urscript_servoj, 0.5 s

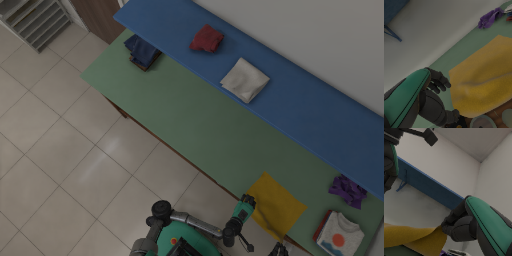R joints -17 16 1 118 12 32 3, 485 -227 68, 98 14 -14, 14 1 99, 0, tips 13 42 124, 20 48 125, 4 48 125, -13 47 121, -28 49 109. L joints 52 19 -57 116 -3 -88 57, 541 -14 60, 33 -2 -94, -94 6 -33, 50, tips 15 -14 125, 21 -79 125, 4 -79 126, -13 -80 121, -28 -82 109. Torso joints 167. Base. Camera 439 242 1219, 21 17 -96, 61 -80 0
servoj([-0.3046, 0.2814, 0.0143, 2.0603, 0.2161, 0.5602, 0.0455]) # right
rq_move(255) # right
set_thumb([0.013, 0.042, 0.124]) # right
set_index([0.020, 0.048, 0.125]) # right
set_middle([0.004, 0.048, 0.125]) # right
set_ring([-0.013, 0.047, 0.121]) # right
set_little([-0.028, 0.049, 0.109]) # right
servoj([0.9060, 0.3342, -0.9981, 2.0205, -0.0552, -1.5376, 0.9956]) # left
rq_move(122) # left
set_thumb([0.015, -0.014, 0.125]) # left
set_index([0.021, -0.079, 0.125]) # left
set_middle([0.004, -0.079, 0.126]) # left
set_ring([-0.013, -0.080, 0.121]) # left
set_little([-0.028, -0.082, 0.109]) # left
set_torso([0.167])
set_base([0.000, 0.000, 0.0000])

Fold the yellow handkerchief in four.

servoj([-0.2815, 0.2879, 0.0003, 1.9920, 0.2113, 0.6064, 0.0538]) # right
set_thumb([0.017, 0.060, 0.117]) # right
set_index([0.019, 0.037, 0.120]) # right
set_middle([0.005, 0.043, 0.123]) # right
set_ring([-0.013, 0.046, 0.121]) # right
set_little([-0.028, 0.050, 0.109]) # right
servoj([1.0407, 0.1914, -0.8635, 1.6979, 0.2728, -1.6217, 0.8293]) # left
rq_move(121) # left
set_base([0.000, 0.000, 0.0001])
